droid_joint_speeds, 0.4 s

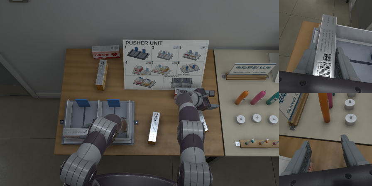R joints 0 23 76 41 106 -50 126, 538 -350 968, 26 -73 -63, -94 -34 1, 62. L joints -20 21 76 67 121 -62 165, 348 263 915, -5 82 -58, 100 6 0, 39. Torso joints 780. Base. Camera 21 -25 2254, 38 3 -92, 7 -100 0

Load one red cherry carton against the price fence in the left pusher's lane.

[0.00, 0.01, -0.01, 0.00, 0.00, 0.00, 0.00, 0.35, -0.01, 0.07, 0.00, -0.05, 0.00, 0.00, 0.02, 0.63, 0.000, 0.000, 0.000, 0.000]
